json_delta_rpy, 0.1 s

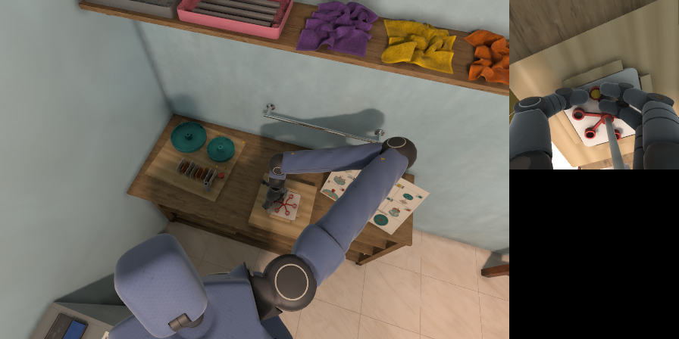R 500 -367 74, 2 -1 -100, 54 -84 2, 16, tips 0 -20 158, 15 18 160, -15 19 160. Base. Camera 25 -134 1371, 46 -13 -88, -27 -96 0

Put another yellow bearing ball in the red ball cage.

{"arm": {"position": {"x": 0.2, "y": 0.2, "z": 4.5}, "grip": 0.11}}
